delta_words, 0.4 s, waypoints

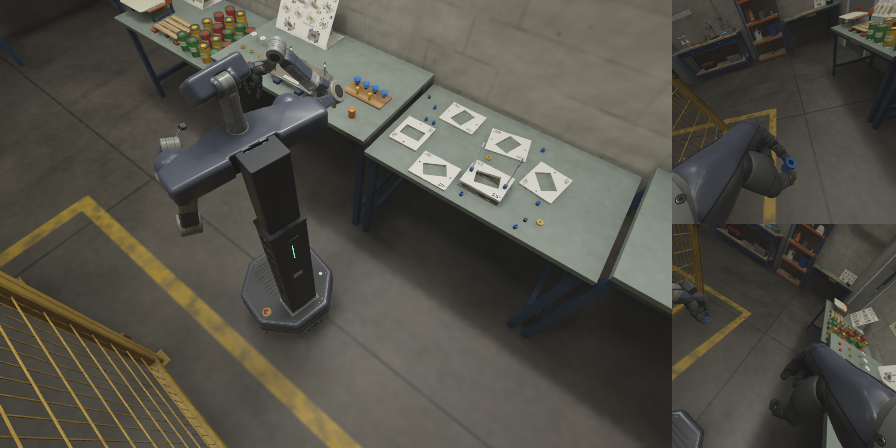R -334 920 1220, -10 98 -14, -80 0 60, 19, tips 15 23 125, 15 71 125, 7 44 74, -10 40 66, -21 39 60. L -688 1142 1077, 14 94 31, 92 0 -40, 5, tips 15 -31 124, 16 -59 126, 7 -44 67, -10 -42 60, -22 -40 54. Base. Camera 2105, 0 84 54, 100 0 0

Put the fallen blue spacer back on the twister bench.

R near 1 tipaway 0 L right 0 tipaway 0 close 5t500494499i501506498m500500501r500500500l501500500 B500456353
